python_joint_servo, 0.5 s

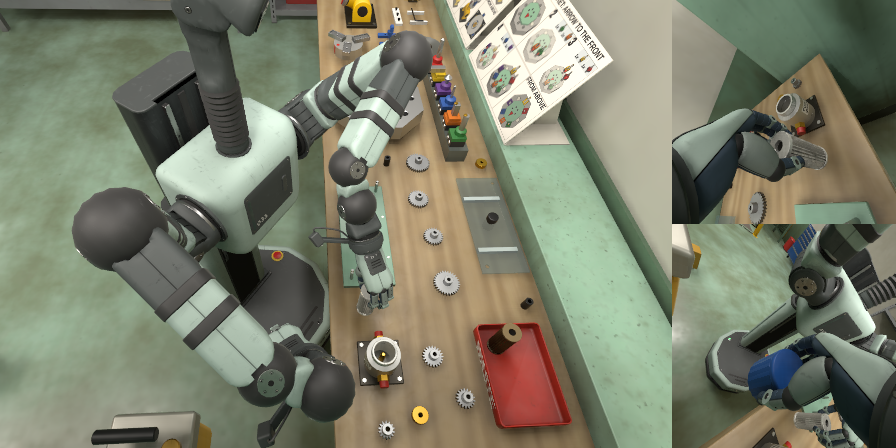R joints 161 14 -7 102 -27 -93 -136, 360 -256 181, 0 0 -100, -91 41 0, 51, tips 12 6 105, 18 69 105, 3 70 105, -10 65 102. L joints 139 11 70 124 51 3 -4, 401 -43 106, 0 0 -100, -87 50 0, 29, tips 13 -20 104, 19 -61 105, 4 -62 105, -10 -56 102. Torso joints 588. Base. Camera 504 -369 845, -28 49 -83, 84 54 4
right.servo_j([2.816, 0.252, -0.119, 1.784, -0.469, -1.631, -2.375])
right.gripper.move(0.051)
right.move_thumb(0.012, 0.006, 0.105)
right.move_index(0.018, 0.069, 0.105)
right.move_middle(0.003, 0.070, 0.105)
right.move_ring(-0.010, 0.065, 0.102)
left.servo_j([2.418, 0.189, 1.217, 2.157, 0.892, 0.059, -0.063])
left.gripper.move(0.029)
left.move_thumb(0.013, -0.020, 0.104)
left.move_index(0.019, -0.061, 0.105)
left.move_middle(0.004, -0.062, 0.105)
left.move_ring(-0.010, -0.056, 0.102)
torso.move(0.588)
base.move(0.000, 0.000, 0.000)

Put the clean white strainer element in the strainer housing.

right.servo_j([2.817, 0.253, -0.117, 1.783, -0.468, -1.633, -2.374])
right.gripper.move(0.036)
right.move_thumb(0.014, 0.039, 0.097)
right.move_index(0.016, 0.050, 0.102)
right.move_middle(0.004, 0.060, 0.103)
right.move_ring(-0.010, 0.061, 0.101)
left.servo_j([2.409, 0.200, 1.241, 1.933, 0.761, 0.103, -0.343])
left.gripper.move(0.014)
left.move_thumb(0.016, -0.052, 0.090)
left.move_index(0.017, -0.039, 0.098)
left.move_middle(0.004, -0.047, 0.101)
left.move_ring(-0.010, -0.055, 0.102)
